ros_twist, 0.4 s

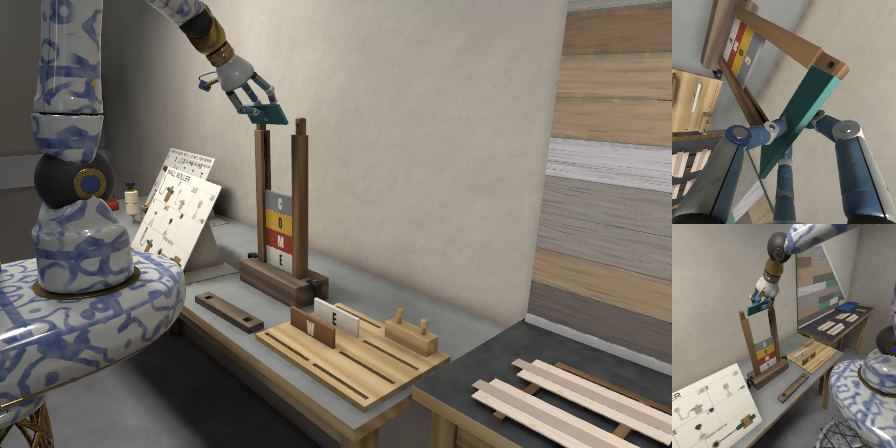R 539 168 438, 63 -5 -77, 77 0 63, 19, tips 0 -5 145, 20 13 146, -20 13 147. Base. Camera -173 -824 497, 67 69 -27, 72 -70 2

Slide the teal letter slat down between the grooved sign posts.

twist: {linear: {x: 0.065, y: -0.002, z: -0.031}, angular: {x: -0.01, y: -0.10, z: -0.04}}
gripper: {position: 0.004}
thumb: {thumb_x: 0.000, thumb_y: 0.000, thumb_z: 0.000}
index: {index_x: 0.000, index_y: 0.000, index_z: 0.000}
middle: {middle_x: 0.000, middle_y: 0.000, middle_z: 0.000}
cmd_vel: {linear: {x: 0.000, y: 0.000}, angular: {z: 0.000}}
